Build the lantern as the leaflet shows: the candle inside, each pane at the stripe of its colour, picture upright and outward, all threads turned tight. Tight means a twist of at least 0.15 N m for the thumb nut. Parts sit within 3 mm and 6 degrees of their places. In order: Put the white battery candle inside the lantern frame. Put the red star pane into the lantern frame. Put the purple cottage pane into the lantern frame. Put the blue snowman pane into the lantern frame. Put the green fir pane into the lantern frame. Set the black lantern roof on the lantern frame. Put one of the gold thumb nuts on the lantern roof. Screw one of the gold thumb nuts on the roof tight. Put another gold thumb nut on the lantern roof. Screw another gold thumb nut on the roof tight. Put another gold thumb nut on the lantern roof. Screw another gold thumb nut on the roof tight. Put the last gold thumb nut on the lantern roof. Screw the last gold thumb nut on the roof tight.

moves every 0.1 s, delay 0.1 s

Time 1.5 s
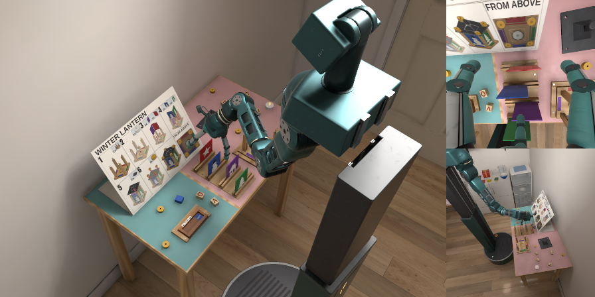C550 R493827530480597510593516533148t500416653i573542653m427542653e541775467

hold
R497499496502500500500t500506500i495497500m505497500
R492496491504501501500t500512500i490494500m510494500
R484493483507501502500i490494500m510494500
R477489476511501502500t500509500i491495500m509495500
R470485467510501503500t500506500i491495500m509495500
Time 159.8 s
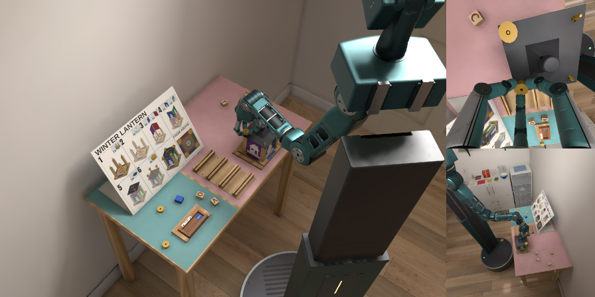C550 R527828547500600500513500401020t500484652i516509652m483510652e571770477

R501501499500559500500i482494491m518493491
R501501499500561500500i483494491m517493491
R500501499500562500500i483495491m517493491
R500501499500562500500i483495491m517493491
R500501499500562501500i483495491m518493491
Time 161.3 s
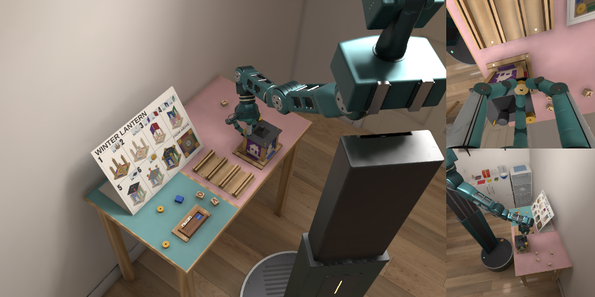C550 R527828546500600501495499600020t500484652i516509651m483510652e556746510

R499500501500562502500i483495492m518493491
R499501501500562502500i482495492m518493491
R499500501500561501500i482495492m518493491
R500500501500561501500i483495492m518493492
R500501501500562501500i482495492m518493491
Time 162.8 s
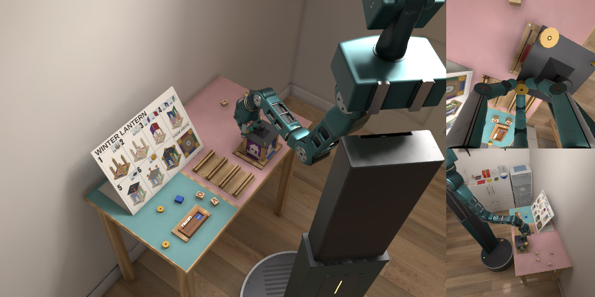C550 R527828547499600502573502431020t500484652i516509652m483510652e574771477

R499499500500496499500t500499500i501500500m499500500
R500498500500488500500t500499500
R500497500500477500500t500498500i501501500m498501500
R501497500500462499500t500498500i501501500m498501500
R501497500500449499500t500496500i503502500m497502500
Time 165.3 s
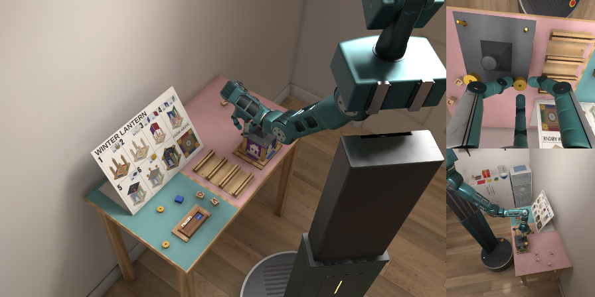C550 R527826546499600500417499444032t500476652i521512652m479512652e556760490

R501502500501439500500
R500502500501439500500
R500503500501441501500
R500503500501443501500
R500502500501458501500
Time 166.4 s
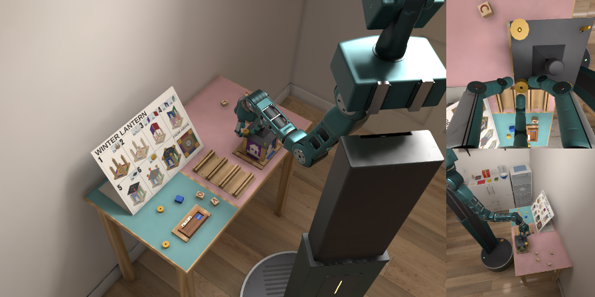C550 R527828547499600502536502407032t500476652i521512652m479512652e573771476

R501500500500501500500t500504500i496498500m503498500
R501500499499502500500
R500500499499504500500t500504500i497498500m504498500
R500500500500506500500t500504499i494496498m506497498
R500500500500510500500t500514493i481489489m518490490
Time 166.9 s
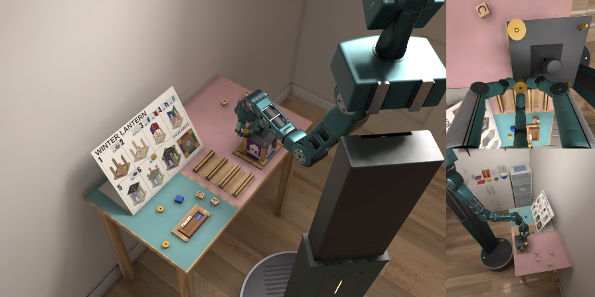C550 R527827546499600501532501405024t500480652i518510653m482510652e572771476

R500500500500516500500t500516491i478487486m521488487
R500500500500527501500t500514493i482490489m517490490
R500500500500536501500t500511495i484491491m515491492
R500499499499547500500
R499499499499554500500t500514493i481489488m518489489
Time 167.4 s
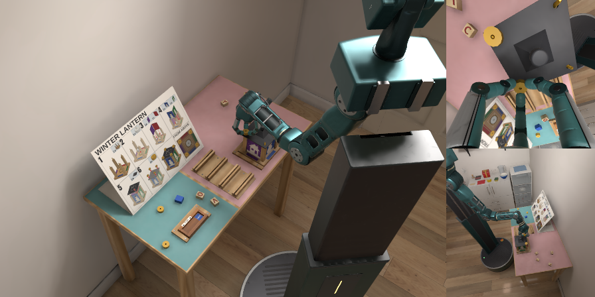C550 R527828546499600501488501401020t500482651i515509651m484509651e569770477

R499500501500558500500t500516492i479488487m520488487
R499500501500559500500t500518491i477487485m522487486
R499499501500559500500t500517491
R499499501499559501500
R499500501499558501500
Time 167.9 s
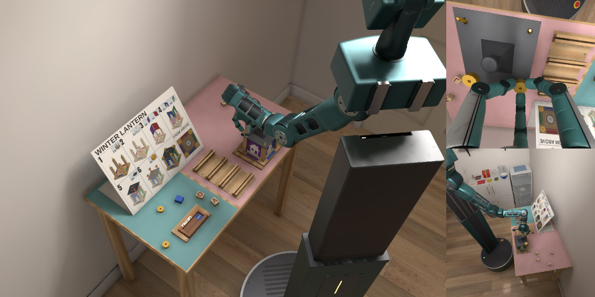C550 R527828546499600502409500458019t500482651i515509651m485509651e557761488

R500500501499558501500
R500499500499559501500
R500499500499559501500
R500500500498559501500
R500500500498559502500
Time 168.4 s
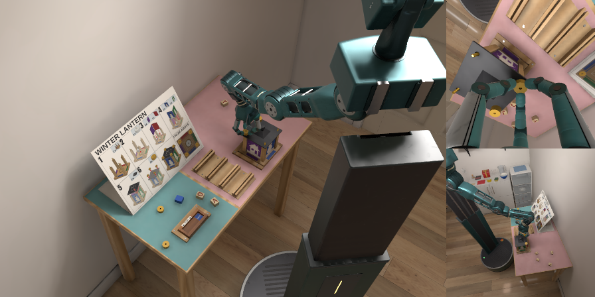C550 R527828546500600502417499556019t500482651i515509651m485509651e550747504

R500499500499559502500
R500499500500559501500
R500500500500559501500
R500500500499558502500
R500500500499558502500
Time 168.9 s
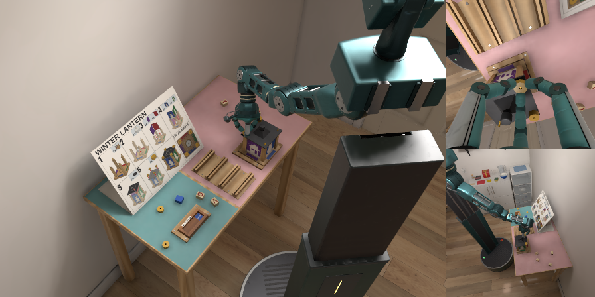C550 R527828546500600502507498600019t500482651i515509651m485509651e557748509

R500500500500559501500
R500500500500559501500
R501500499500558501500
R501500499500558501500
R500500499500558501500
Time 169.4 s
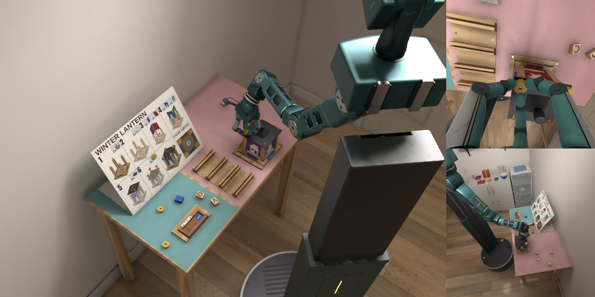C550 R527828547500600501589500545019t500482651i515509651m485509651e569762496

R500500499500558501500
R501500499500558501500
R501500499500557500500
R500500500501553500500
R499500500501534500500
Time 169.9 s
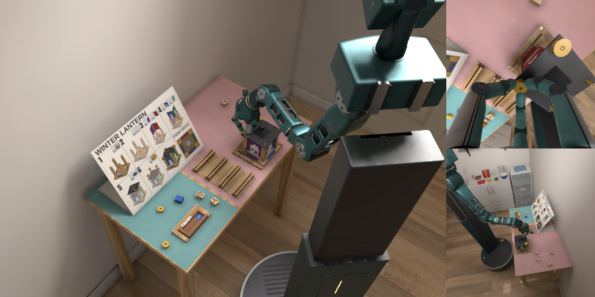C550 R527828546499600500585501448019t500482651i515509651m485509651e574770480

R499500500501514500500
Rt500515493i480488487m519489489
Rt500511495i484490491m514491492
Rt500508496i488493493m511493494
R500499500500498500500t500503499i496497498m504498498
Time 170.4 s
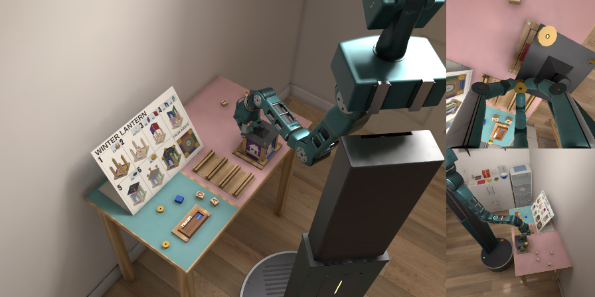C550 R527828546499600501573502431019t500482651i515509651m484509651e575771477

R500499500500494500500t500500499i501500500m500500499
R500498500500485499500t500499500m499500500
R501497500500474499500t500499500i501501500m499501500
R501497500500460499500t500498500m499501500
R501498500500448499500
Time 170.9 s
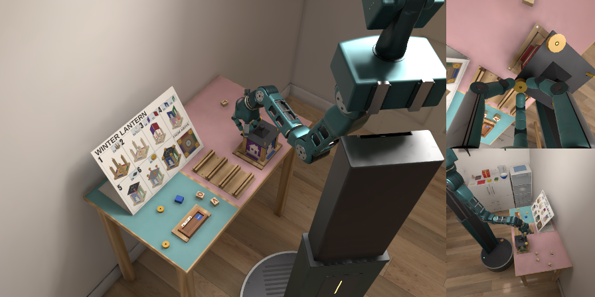C550 R527827546500600501588501453024t500480651i517510652m483510651e575770479

R500499501500440500500i501501500
R499499501499439500500t500499500i503502500m498501500
R499500501499439500500t500498501m498501501
R499500501499439499500t500498501m497502501
R500500500499439499500t500498501i502501501
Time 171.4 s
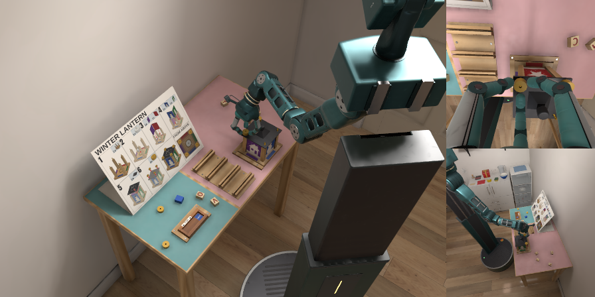C550 R527827546499600501585500553029t500477652i520512652m481511652e570764493

R500499500499439499500
R500499500499439499500
R499499500499439499500
R499499499500439500500
R500499499500439500500
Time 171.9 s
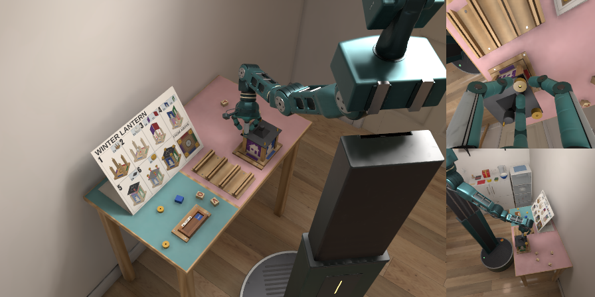C550 R527827546500600500494500600032t500476652i521512653m479512652e558748509

R500500500500439499500
R500499500500439499500
R500500500501439500500
R500501499501439500500
R500500500501439500500
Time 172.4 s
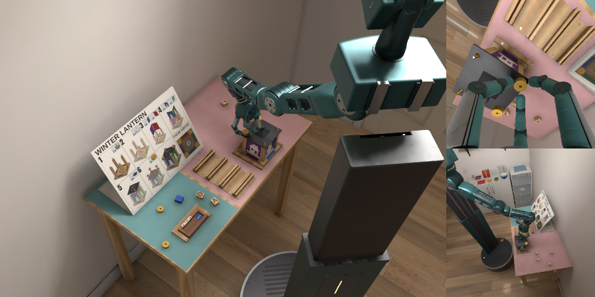C550 R527827546499600499409500542032t500476652i521512653m479512652e549745507

R500500500501439500500
R500501499502439500500
R500501499502439500500
R500501499502439500500
R501501500502439500500
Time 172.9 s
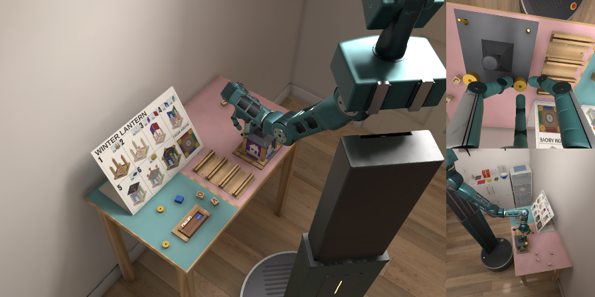C550 R527827546499600499414499450032t500476652i521512653m479512652e556761489

R501502500501439500500
R500502500501439501500
R500502500501441501500
R500502500501445501500
R500501501501463501500
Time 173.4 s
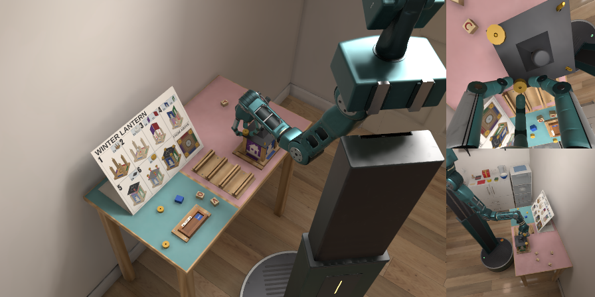C550 R527827546500600500512500401032t500476652i521512653m479512652e569770478

R500501501501483501500
hold
hold
hold
hold
R500499500500502501500t500504500i495497499m503498500
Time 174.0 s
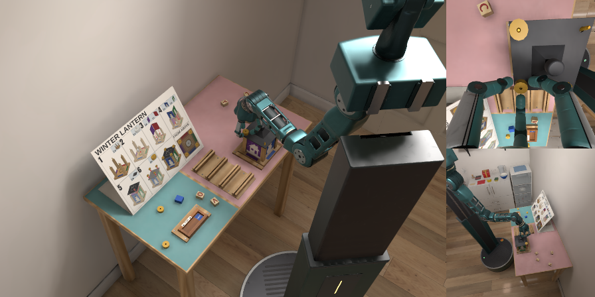C550 R527828546500600501536501407032t500476652i521512653m479512652e572771476

R500499500500503501500t500505500
R500500500500504500500t500505500i495497500m504498500
R500500499500505500500t500501500i499500500m501500500
R500500500500510500500t500506497i492496496m508496496
R500500500500516500500t500510495i486492492m513493493
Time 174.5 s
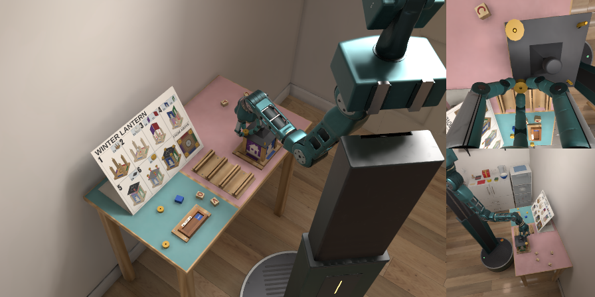C550 R527828546499600501529502404024t500480653i517510653m482511652e572771476

R500500500499525500500t500508497i491495496m509495496
R499499500499535500500t500509496i489493494m511494495
R499499500499546500500t500512495i485492492m514492493
R499500500500554500500t500514493i483490490m516491491
R499500500500558500500t500515493i482489489m518490490
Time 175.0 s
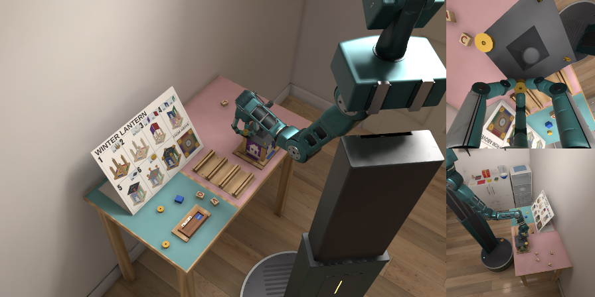C550 R527828546499600500480500402020t500482652i515509651m484509651e567769479

R499499500500559500500t500516492i480489488m519489489
R499499500499559500500
R499500500499559501500t500515492
R499500500499558501500i482489489m517490490
R500500501498558501500
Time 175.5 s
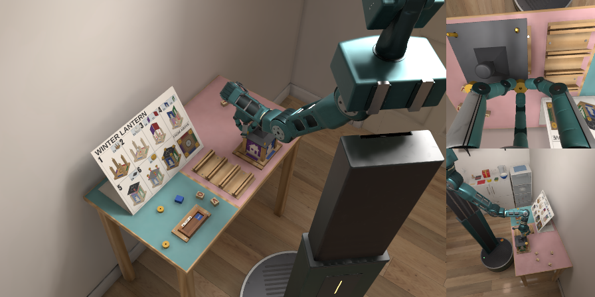C550 R527828546499600502406499466019t500482651i515509651m485509651e555759491

R500499501498559501500t500514493
R500499501498559501500
R500500500498559501500
R500500500498559501500
R500499500499559501500
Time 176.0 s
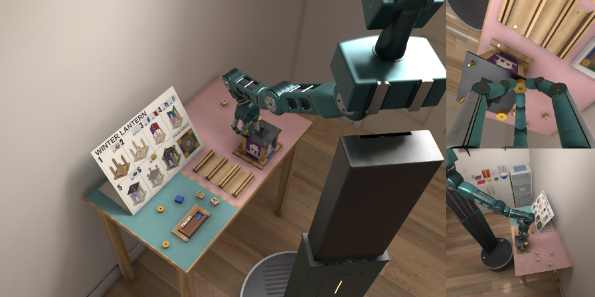C550 R527828546500600502429498571019t500482651i515509651m484509651e550745507

R500500500499559502500
R500500499499559502500
R500500500499559502500
R501500500499559502500
R500500500500560503500
